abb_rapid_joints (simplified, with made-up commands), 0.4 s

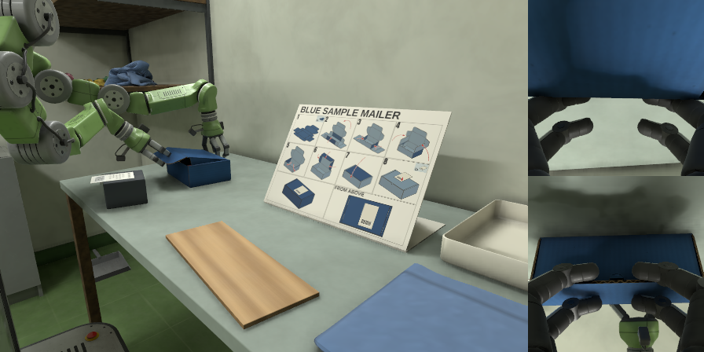R joints -53 -43 69 77 -13 -92 -4, 446 27 880, 74 -6 -67, 9 100 0, 30, tips 19 -23 131, 18 23 131, -18 23 130, -18 -23 130. L joints -14 33 29 36 143 110 63, 665 56 847, 14 -1 -99, 9 100 0, 46, tips 18 31 131, 18 -31 130, -18 -31 131, -18 31 131. Torso joints 687. Base. Camera 10 -1119 1141, 58 77 -27, 80 -60 -2
T_ROB_R: MoveAbsJ [-53.4,-42.5,69.1,76.7,-13.4,-91.7,-4.4], v10, fine, tool0;
T_ROB_R: g_MoveTo 29.9;
T_ROB_R: Set_thumb [18.7,-22.9,130.6];
T_ROB_R: Set_index [18.4,23.0,130.6];
T_ROB_R: Set_middle [-18.4,23.0,130.1];
T_ROB_R: Set_ring [-18.4,-22.6,130.1];
T_ROB_L: MoveAbsJ [-14.2,33.3,29.3,36.0,143.0,110.4,63.2], v10, fine, tool0;
T_ROB_L: g_MoveTo 45.7;
T_ROB_L: Set_thumb [18.4,31.0,130.8];
T_ROB_L: Set_index [18.4,-30.7,130.4];
T_ROB_L: Set_middle [-18.4,-30.9,130.8];
T_ROB_L: Set_ring [-18.4,30.7,130.8];
Set_torso [686.9];
Set_base [0.0,0.0,0.0];

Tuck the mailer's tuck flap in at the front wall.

T_ROB_R: MoveAbsJ [-50.4,-40.6,72.4,76.7,-10.2,-94.7,-8.8], v150, fine, tool0;
T_ROB_R: g_MoveTo 29.7;
T_ROB_R: Set_thumb [18.6,-23.1,130.4];
T_ROB_R: Set_index [18.4,23.5,130.6];
T_ROB_R: Set_middle [-18.4,23.5,130.6];
T_ROB_R: Set_ring [-18.4,-23.0,130.3];
T_ROB_L: MoveAbsJ [-14.2,32.9,29.6,36.3,142.9,110.6,63.0], v10, fine, tool0;
T_ROB_L: g_MoveTo 45.8;
T_ROB_L: Set_thumb [18.4,31.8,130.8];
T_ROB_L: Set_index [18.4,-30.9,130.3];
T_ROB_L: Set_middle [-18.4,-31.0,130.7];
T_ROB_L: Set_ring [-18.4,30.7,130.7];
Set_base [0.0,-0.2,0.0];
